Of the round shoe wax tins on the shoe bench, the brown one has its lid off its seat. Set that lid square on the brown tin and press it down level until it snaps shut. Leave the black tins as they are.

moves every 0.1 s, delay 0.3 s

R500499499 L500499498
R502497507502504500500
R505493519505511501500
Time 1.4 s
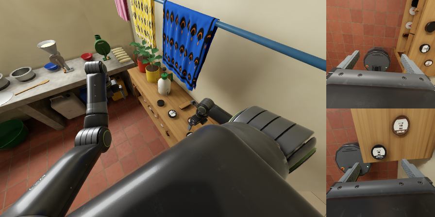C555 R558669331500600500584500554110e607613278 L431625346500600500584500554110e441596278

R508488532507518502500
R511485543509524503500
R512484547511526503500
R513484546511525502500
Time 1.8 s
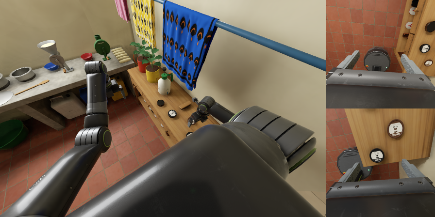C554 R560666340499600506592498540110e610609283 L431625346500600500584500554110e441596278

R511486537509521502500
R508490526507515502500
R504493515504509501500
hold
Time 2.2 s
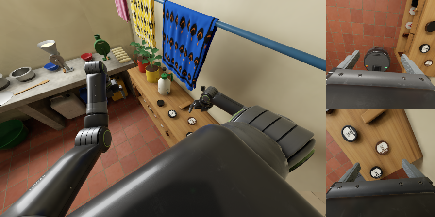C555 R565660359500598521600499504110e613601293 L431625346500600500584500554110e441596278

hold
hold
R500499499
R500500499
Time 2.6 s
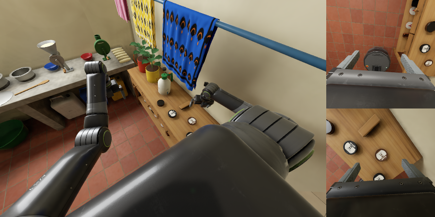C555 R566659364501597524600500496110e613600295 L431625346500600500584500554110e441596278

R500503499e498506501 L500503499e499501502
R500508498e498511501 L500509498e499507502
R500513498e498517501 L500514498e499513501
R499519499e497522501 L500519498e499517501
R499524499e496526500 L500524498e499520501
R500524499e496527499 L499525498e499521500
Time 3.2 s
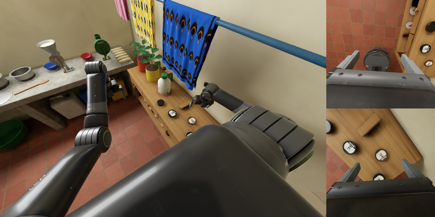C555 R566659364501597524600500496110e613602295 L431626346500600500584500554110e441597278

R500521499e497523500 L499521498e499519501
R500518499e498522501 L500519498e499517501
R500518498e498522501 L500519498e499517501
R500518498e499521501 L500518498e499517502
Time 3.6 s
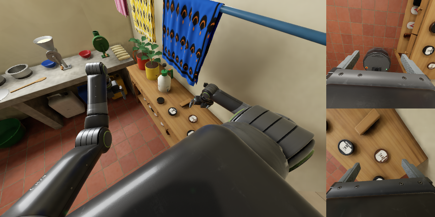C555 R566660364501597524600500496110e612603294 L431627346500600500584500554110e441597277

R500518499e499521501 L499518499e499517502
R500518499e498522501 L499518499e499517502
R500519499e498522501 L500519498e499518501
R499518499e498522501 L500519498e499518501
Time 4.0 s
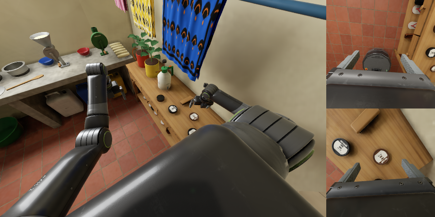C555 R566660364501597524600500496110e612603294 L431627346500600500584500554110e441597277

R500519499e498522501 L500519498e499518501
R500519499e498522501 L500519499e499518502
R500519498e498523501 L500520499e499519501
R500518498e499522501 L500519498e499519501
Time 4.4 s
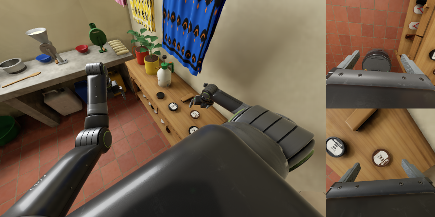C555 R566660364501597524600500496110e612602294 L431627346500600500584500554110e441596277

R500516499e500520502 L500516498e499518502
R500511499e501515503 L500511498e498514503
R500505499 L499505498e498506502
hold
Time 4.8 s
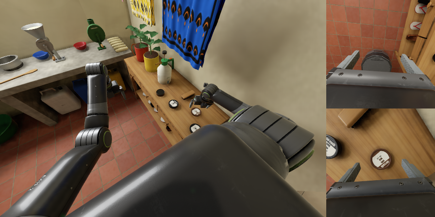C555 R566660364501597524600500496110e613603294 L431627346500600500584500554110e441597278

hold
hold
L500500499
R499499499501500500488
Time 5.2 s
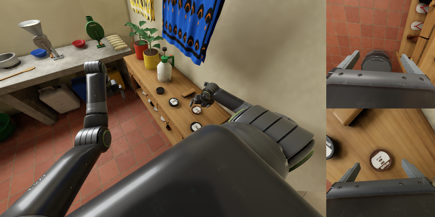C555 R566659364501597524600500496110e613600295 L431625346500600500584500554110e441596278

R499504499
R500512499500500500500
R500518499
R499521499
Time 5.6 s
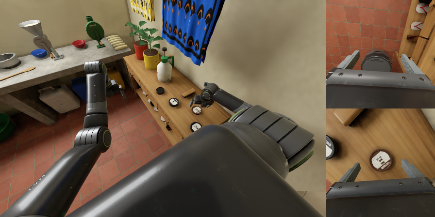C555 R566660364501597525600500496110e613601294 L431625346500600500584500554110e441596278

R499519499
R500513499
R500508498
R500504499
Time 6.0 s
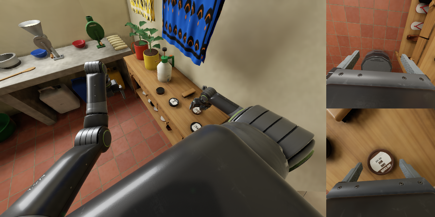C555 R566668364501597524600500496098e608608291 L431625346500600500584500554110e441596278

R500501499
hold
R500499499500500500460
R500499499500500500460
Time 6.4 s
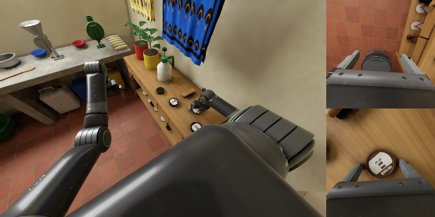C555 R566671364501597524600500496098e607610291 L431625346500600500584500554110e441596278

R500499499500500500460
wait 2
R500499499500500500460
R500499499500500500490
R500499499501500500490
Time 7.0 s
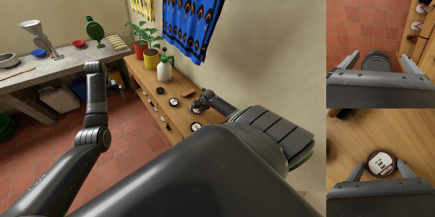C555 R566671364501597524600500496081e607610291 L431625346500600500584500554110e441596278

R499499499501500500490
hold
hold
R500499499
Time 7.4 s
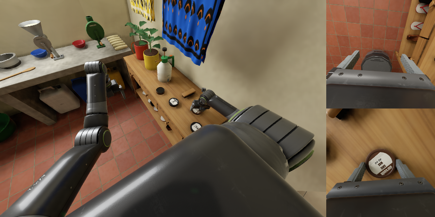C555 R566671364501597525600500496080e607610290 L431625346500600500584500554110e441596278

hold
hold
L500499498
hold
R500498498
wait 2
R499489498
R499478499
R495471504
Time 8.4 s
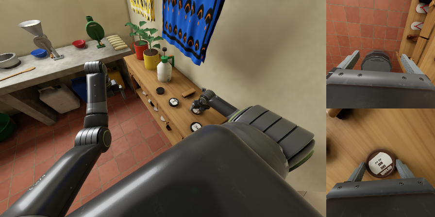C555 R566671364501597525600500496080e607609290 L431625346500600500584500554110e441596278

R489469510
R478478520
R468490529
R463497533
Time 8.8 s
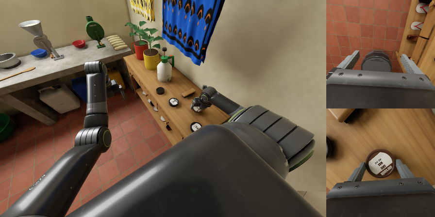C555 R564661365501597525600500496080e610604296 L431625346500600500584500554110e441596278

R463499534
R464499533
R464499533
R463499533
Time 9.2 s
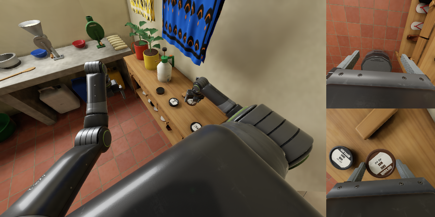C555 R550657378501597524600500496080e591613308 L431625346500600500584500554110e441596278

R463499533
R463499533
R464499534
R464499534
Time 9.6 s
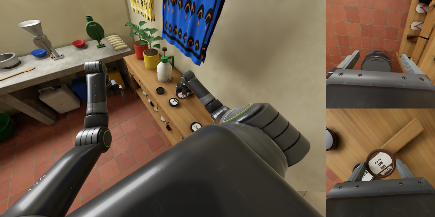C555 R534658393501597524600500496080e569616319 L431625346500600500584500554110e441596278

R465499532
R469498528
R474498524
R481499517
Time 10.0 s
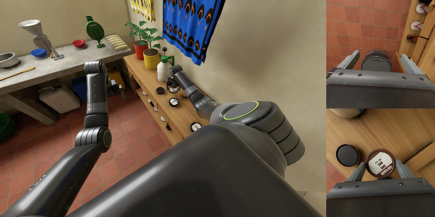C555 R520658407501597524600500496080e553611328 L431625346500600500584500554110e442596277

R488499511
R495498504
hold
R501499498
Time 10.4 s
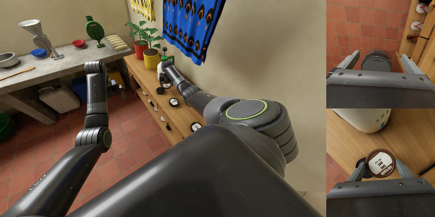C555 R508658418501597524600500496080e537601337 L431625346500600500584500554110e442596277

hold
hold
hold
hold
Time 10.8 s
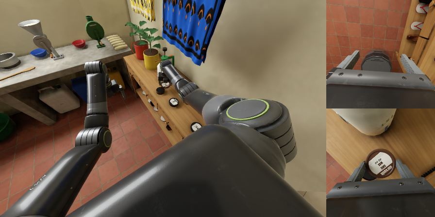C555 R506658419501597525600500496080e535598338 L431625346500600500584500554110e442596277

hold
R501497497
hold
hold
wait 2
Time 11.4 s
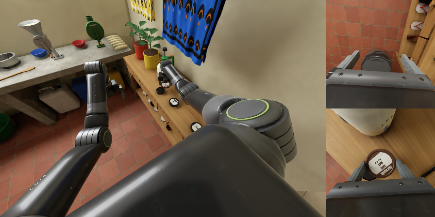C555 R507658419501597525600500496080e535599338 L431625346500600500584500554110e442596277

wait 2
R492501493
R483504488
R478506484
R477507483
R483510487
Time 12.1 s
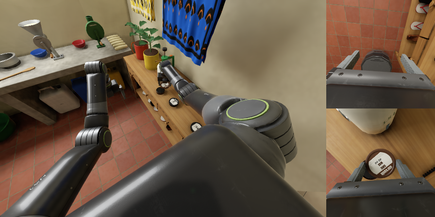C555 R503659417501597525600500496080e533600336 L431625346500600500584500554110e442596277

R492510493
R497507496
R500504498
R500503498
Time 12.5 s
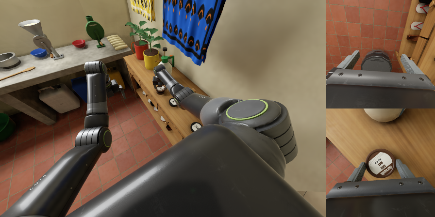C555 R496664412501597525600500496080e529603333 L431625346500600500584500554110e442596278

R500502498
R500501498
hold
hold
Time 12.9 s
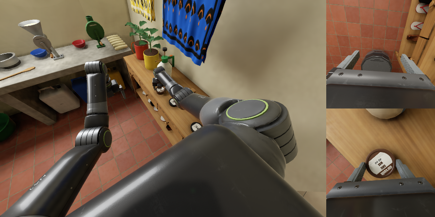C555 R496666412501597525600500496080e529603333 L431625346500600500584500554110e442596277

hold
R501499499
R501499499500500500500
R501500499
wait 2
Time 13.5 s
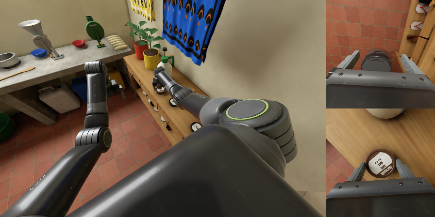C555 R496666413501597524600500496080e528602334 L431625346500600500584500554110e442596278

hold
hold
hold
R500500498
R500503498
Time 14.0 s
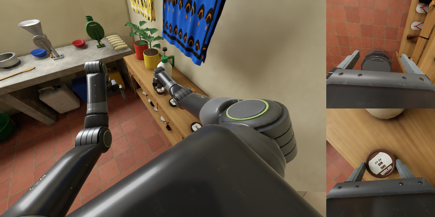C555 R496666413501597524600500496080e528602334 L431625346500600500584500554110e442596277

R500504498
R500506497
R500508497
R501510497
R501511498
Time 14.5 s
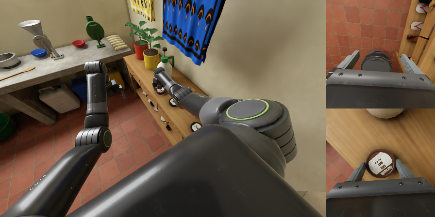C555 R496667413501597525600500496080e528602334 L431625346500600500584500554110e442596278

R501512498
hold
R501512497
hold
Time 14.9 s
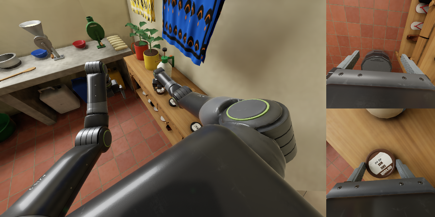C554 R496667414501597525600500496080e527601336 L431625347500600500584500554110e442596279

hold
hold
R500501498
R501502497499500500516
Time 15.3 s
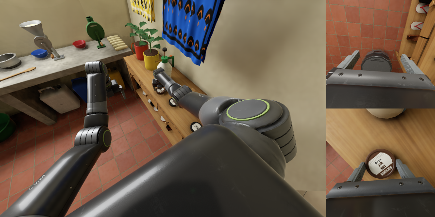C554 R496668414501597526600500496080e527601336 L431625347500600500584500554110e441596279

hold
R501503495
hold
hold
hold
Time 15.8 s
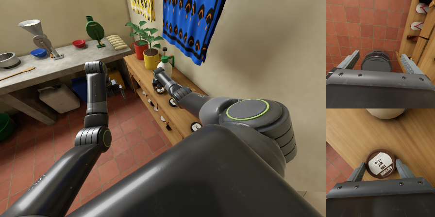C555 R496668413501597525600500496082e527602334 L431625346500600500584500554110e442596278

R500496497
R500488496
R500478493500500500514
R500467490
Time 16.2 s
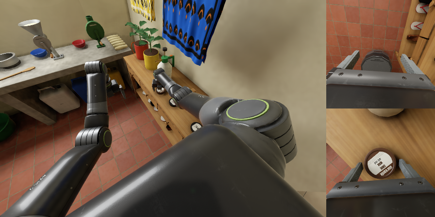C555 R496669412501597525600499496096e527602334 L431625346500600500584500554110e442596277

R501460489
R500463491
R500474493
R499486496
